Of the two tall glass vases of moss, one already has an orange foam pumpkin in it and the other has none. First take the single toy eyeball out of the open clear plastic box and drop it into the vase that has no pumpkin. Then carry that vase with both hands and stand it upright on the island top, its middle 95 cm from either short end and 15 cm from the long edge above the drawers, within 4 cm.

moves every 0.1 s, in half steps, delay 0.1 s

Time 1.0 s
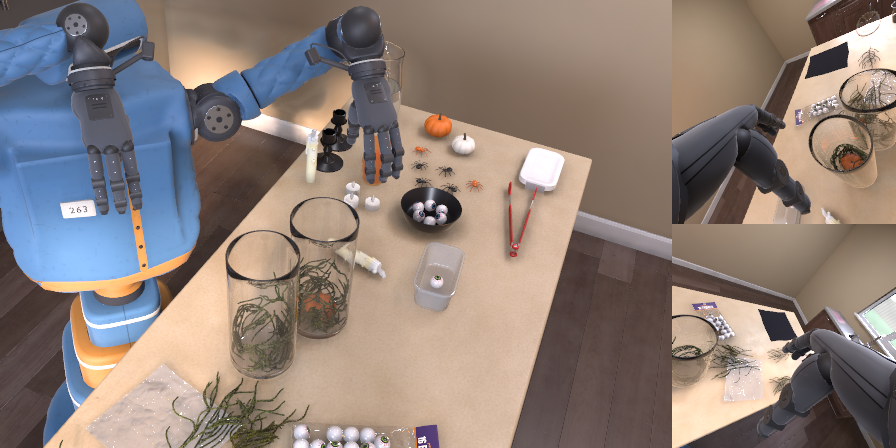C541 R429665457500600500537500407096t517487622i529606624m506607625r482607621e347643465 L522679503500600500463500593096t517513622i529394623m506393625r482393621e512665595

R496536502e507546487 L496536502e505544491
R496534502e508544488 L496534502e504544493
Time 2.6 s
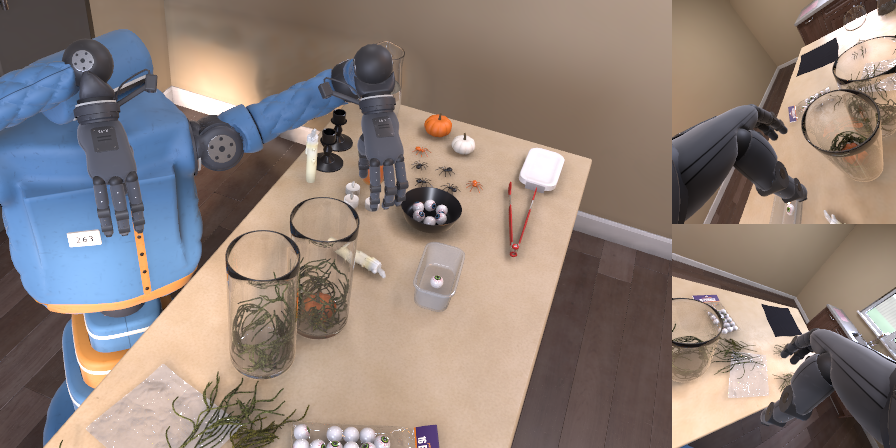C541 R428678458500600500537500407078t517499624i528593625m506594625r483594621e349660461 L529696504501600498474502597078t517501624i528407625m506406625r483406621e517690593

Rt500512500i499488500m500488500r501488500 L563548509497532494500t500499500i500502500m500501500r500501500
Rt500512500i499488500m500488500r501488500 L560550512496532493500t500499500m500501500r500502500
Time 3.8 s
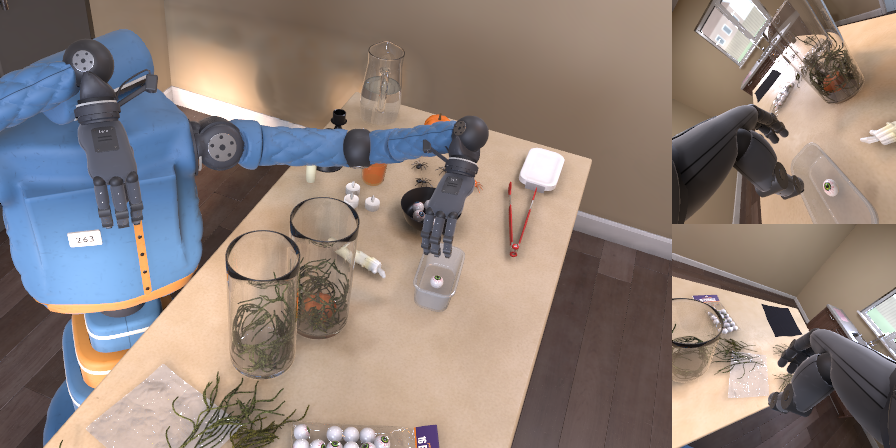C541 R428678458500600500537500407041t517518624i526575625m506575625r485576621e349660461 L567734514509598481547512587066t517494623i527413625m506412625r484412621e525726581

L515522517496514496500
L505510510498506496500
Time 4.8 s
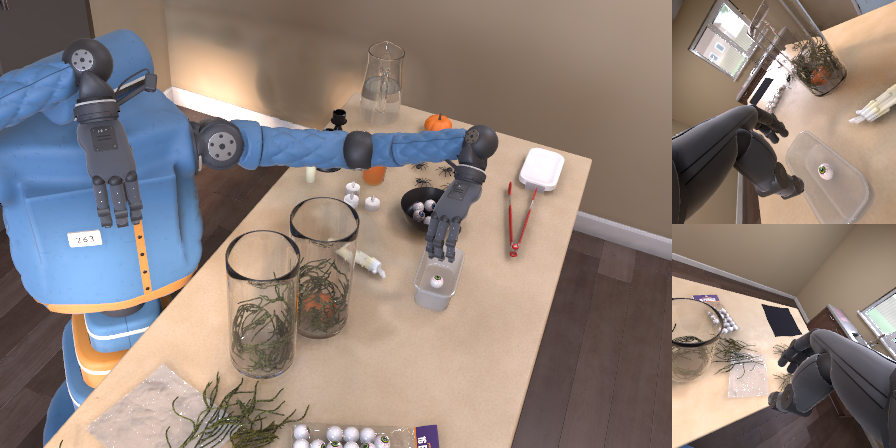C541 R428677458500600500537500407041t517519623i526576625m506575625r485576621e349660461 L571739516510597477556514582066t517494623i527413625m506412625r484412621e525727580

hold
L496514502501498501500t500497500m500502500r500502500
L496532502503496503500t500491500i499506500m500508500r501508500
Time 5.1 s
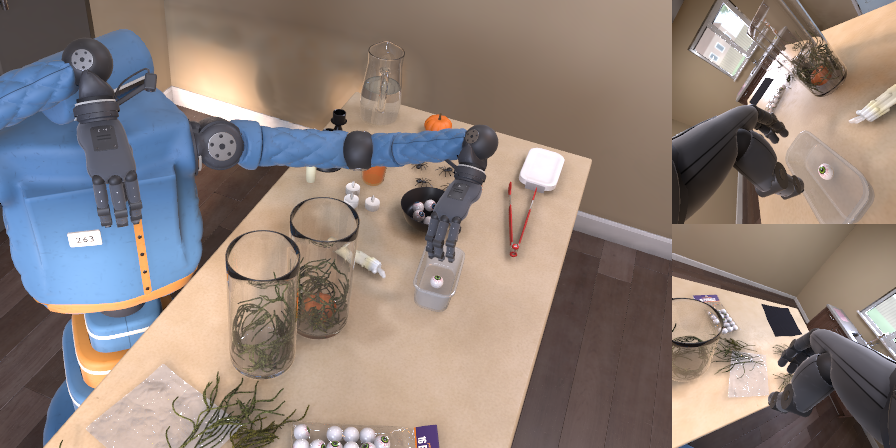C541 R428677458500600500537500407041t517519623i526576625m506575625r485576621e349660461 L571739516510597477556514582066t517494623i527413625m506412625r484412621e525727580

L497550503506494503500t500487500i499510500m500512500r501512500
L497560503506494503500t500488500i499510500m500512500r501512500
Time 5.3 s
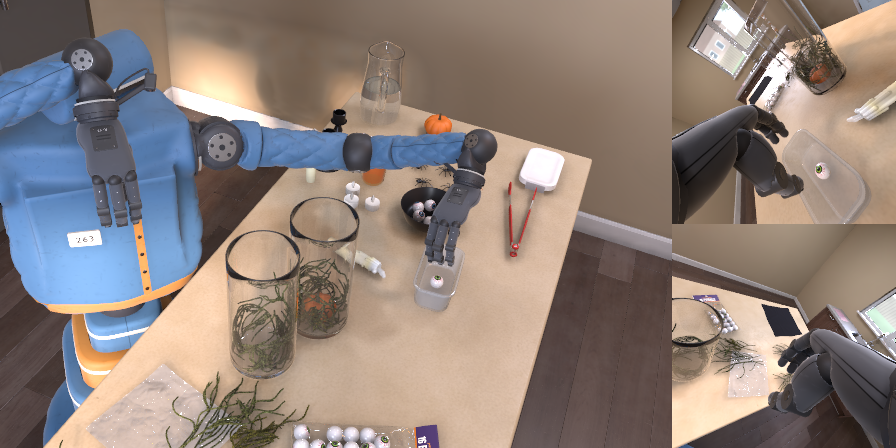C541 R428677458500600500537500407041t517519623i526576625m506575625r485576621e349660461 L571743516509597479554513583061t517491623i527414625m506414625r484415621e524729580

L494564503503494503500t500490500i499511500m500512500r501512500
L496562502501496501500t500491500i499513500m500512500r501512500
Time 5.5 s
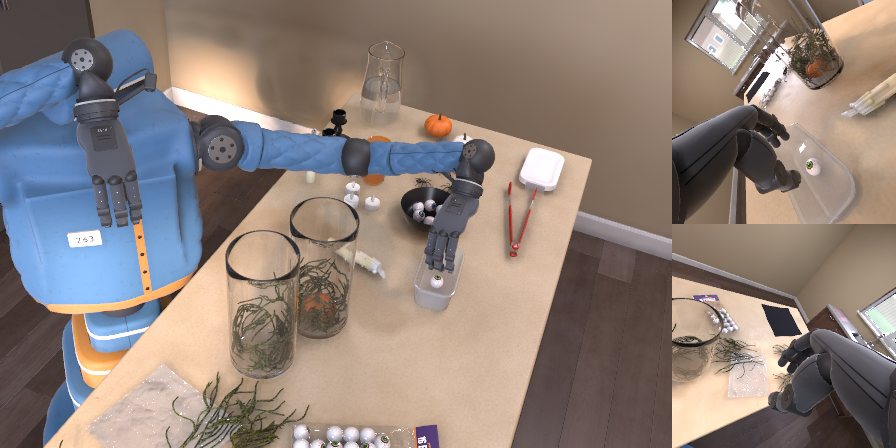C541 R428677458500600500537500407041t517519623i526576625m506575625r485576621e349660461 L571750517508598481552512585045t517483623i526421625m506423625r485423621e523733580

L497556503t500491500i499513499m500511500r501507500
L497544503t500492500i499507499m500506500r500505500e493518504
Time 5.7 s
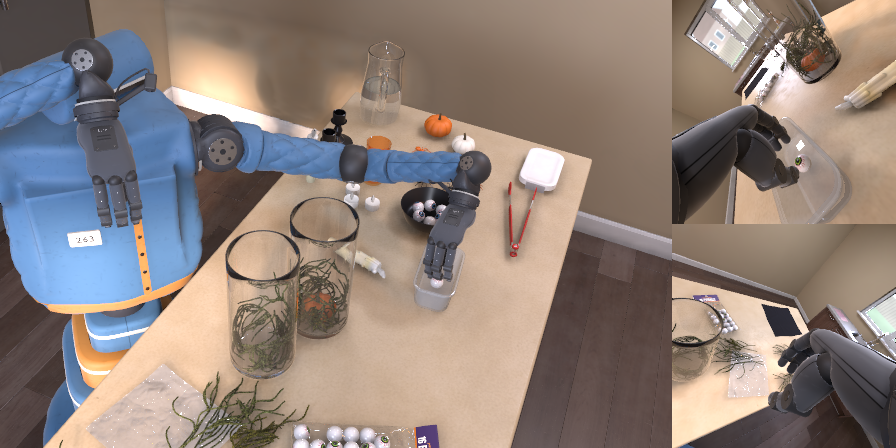C541 R428677458500600500537500407041t517519623i526576625m506575625r485576621e349660461 L571757517508598482550512586032t517478623i526428625m506430625r485430621e522738581

L496530502t500497500i500504500m500503500r500503500
L496520502t500502500i500500501r500503500
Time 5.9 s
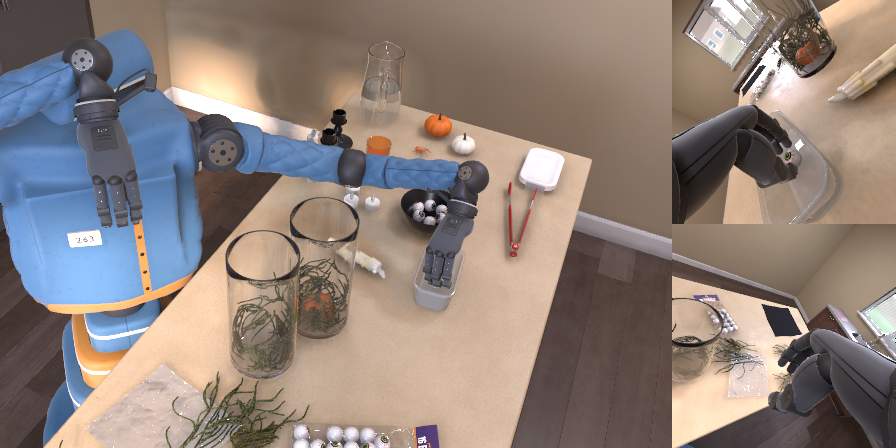C541 R428677458500600500537500407041t517519623i526576625m506575625r485576621e349660461 L571763517508598482550512586021t517473624i525435625m506436625r486434621e521740581

L496512502t501494498i500506498m500503499r501506500
Lt502485496i499509497m500505498
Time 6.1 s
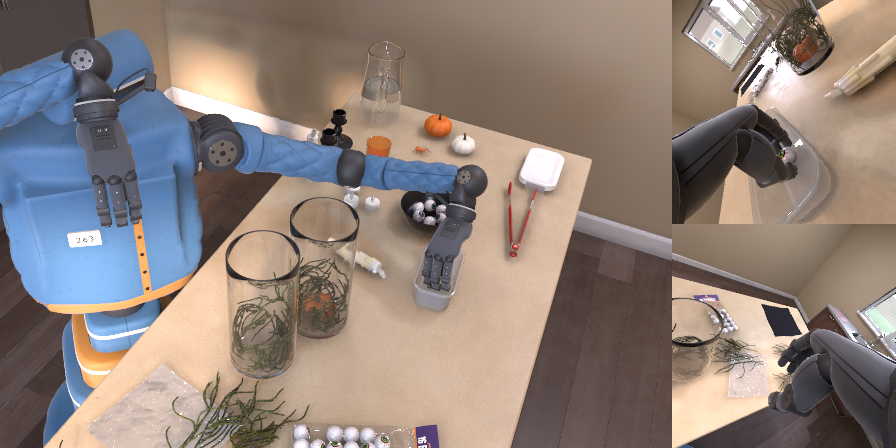C541 R428677458500600500537500407041t517519623i526576625m506575625r485576621e349660461 L571765517508598482550512586023t517475624i525434625m506435625r486436621e521741581

Lt502486496i499507497m500504498
Lt502486496i499507498
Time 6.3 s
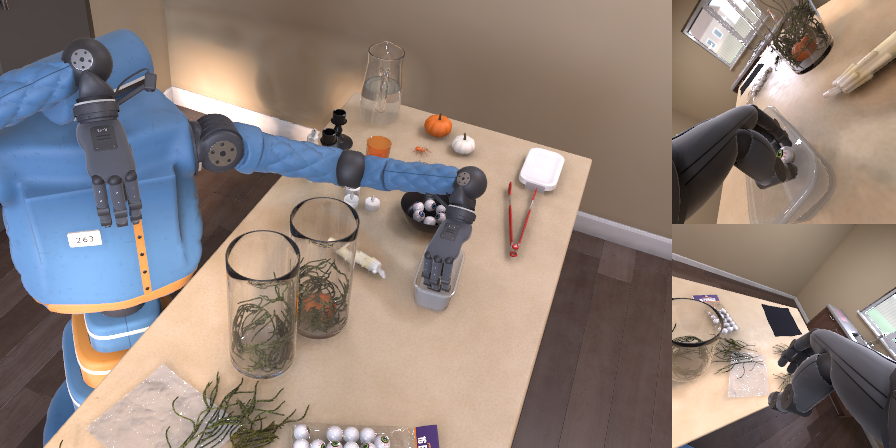C541 R428677458500600500537500407041t517519623i526576625m506575625r485576621e349660461 L571765517508598482550512586021t516474623i525435624m506436625r486439621e521742582

Lt502485496i499508497m500504498
Lt502484496i499510497m500506498
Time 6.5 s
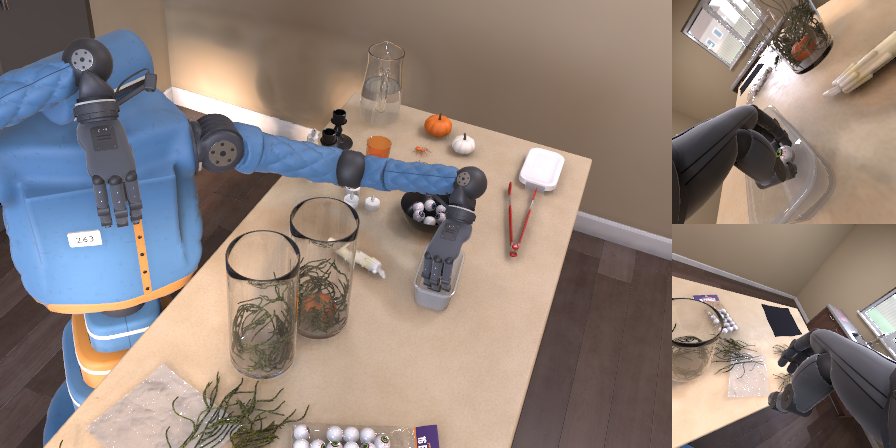C541 R428677458500600500537500407041t517519623i526576625m506575625r485576621e349660461 L571765517508598482550511586020t517472623i525435624m506436625r486441621e521742582

L496494502t502487497i499509498
R499500501496494499500 L496478502t502488497i499508498m500505498
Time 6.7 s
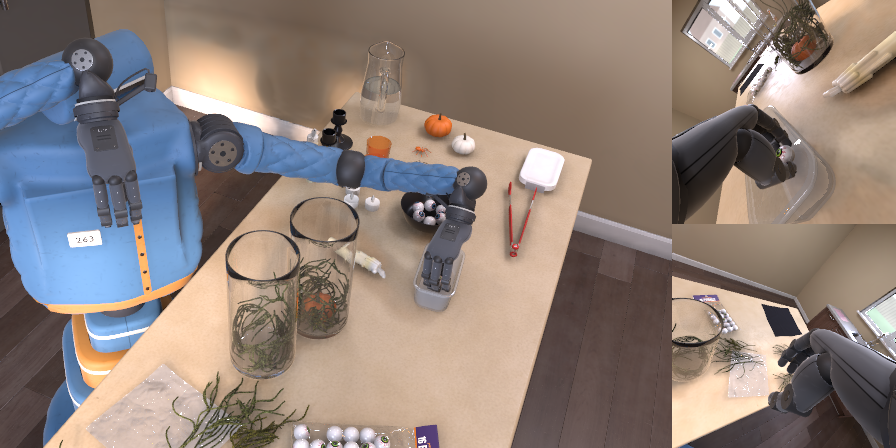C541 R428677458500600500537500407041t517519623i526576625m506575625r485576621e349660461 L571766517508598482550511586020t516472623i525436624m506436624r486441621e521742582

R500502503493488499500e490496499 L497456500500498500500t502489497i499507498
R504502504491480497500e482492502 L494426500t502490498m500504499
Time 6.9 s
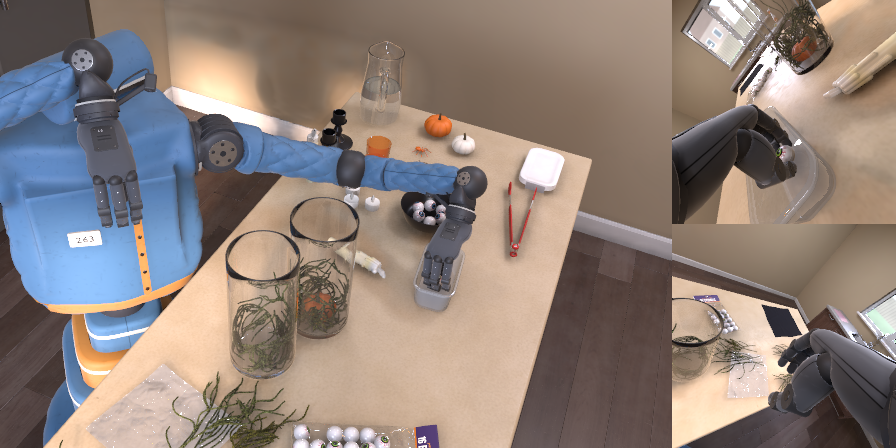C541 R428678458500600499539499408041t517519623i526576625m506575625r485576621e349660460 L571764517508598482550512586019t517472623i525436624m506436624r486441621e521741581

R507502507489474495500e476492502 L492404500t501491498i500506499
R510506504487472493500e476494499 L483396498499498501500m500503499
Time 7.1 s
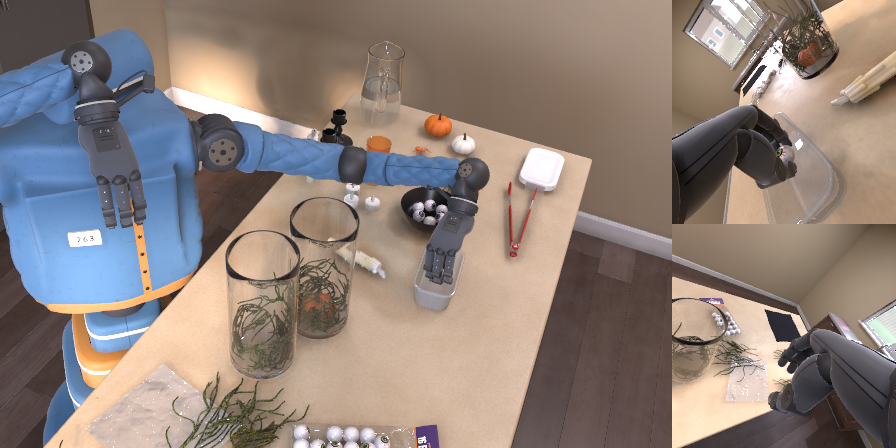C541 R429678458501600496546496411041t517519623i526576625m506575625r485576621e346659461 L571757516508598482550511586019t517472623i525437624m506437624r486441621e522737581

R513504504490474493500e483502492 L471396492499496504500i500505499
R514504505491474492500e491512486 L459400488499494504500t501492498
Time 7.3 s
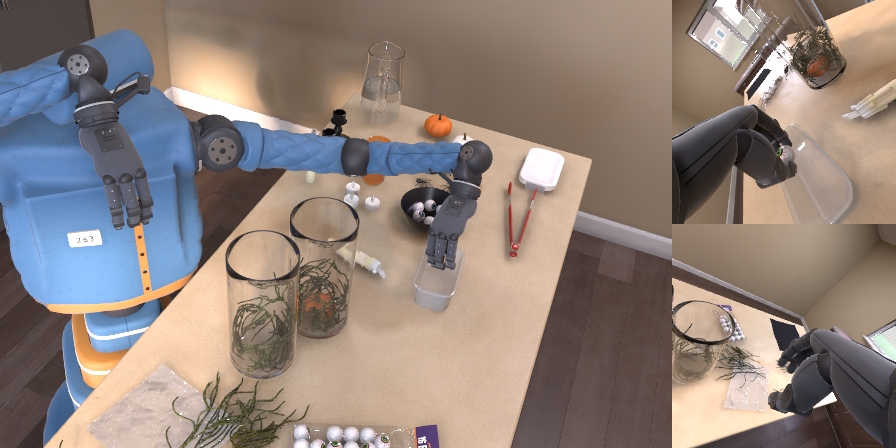C541 R431679459504600491555490417041t517519623i526576625m506575625r485576621e343658461 L569746516507598482549512586018t517472623i525437625m506437624r486441621e524731581

R514506505491476492500 L451404484497492506500t501493498i500504498
R513504504491476492500 L443410479496490507500i500504499
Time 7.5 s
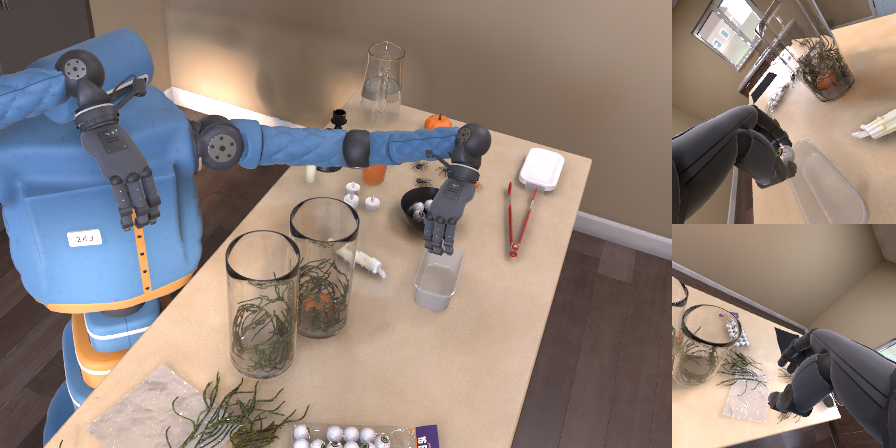C541 R433680459507599488562486423041t517519623i526576625m506575625r485576621e342659460 L565735515506598482547513587018t517471623i525437625m506437624r486441621e524726582

R514504505491476492500 L437414476496488507500t501493499
R514504505493478490500 L431418474497488509500t501490497i500506498
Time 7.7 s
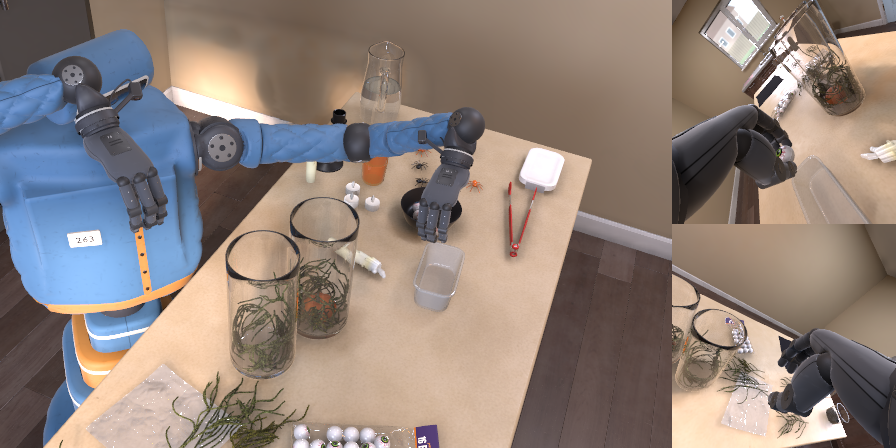C541 R435680459511598486569482430041t517519623i526576625m506575625r485576621e341661458 L560725512504598481543515589019t517472623i525436624m506437624r486441621e524723583

R516504507494478489500 L428422471496488510500t502487497i499508498m500504499
R516506507495478490500 L425428468496488510500
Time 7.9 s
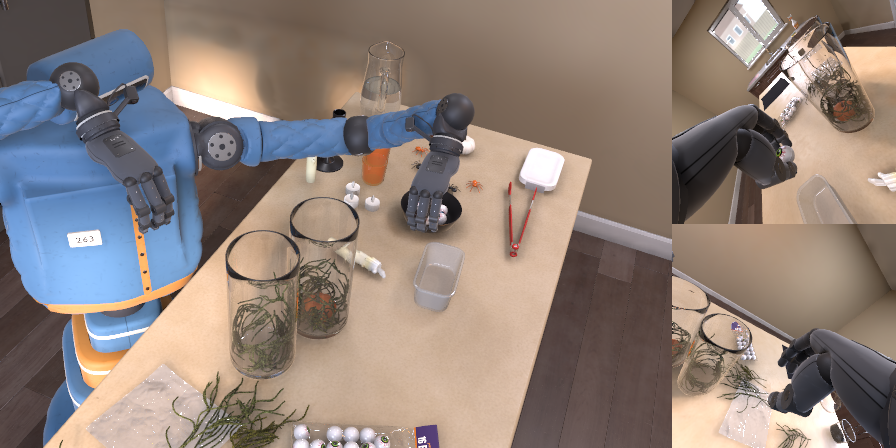C541 R437681460516597484574477436041t517519623i526576625m506575625r485576621e340663456 L552716509502598481539516591020t517473623i525436625m506437624r486441621e524717585

R517506505495478490500 L424434464496486510500
R517506505494476489500 L421438461496486510500i499509497
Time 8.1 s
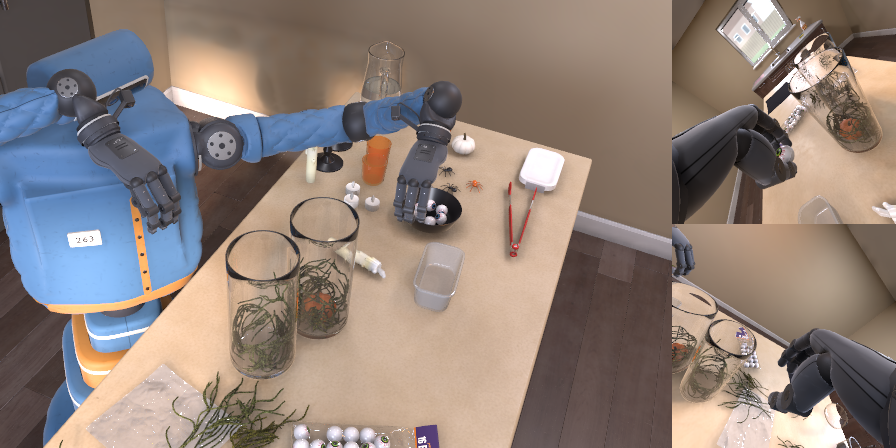C541 R440682460521596483578473443041t517519623i526576625m506575625r485576621e340665454 L544708505500598480534519592020t517472623i525435625m506436625r486441621e523709588

R519506504494476489500 L418442459496486510500t501488497
R519506504495476487500 L417450454498486511500
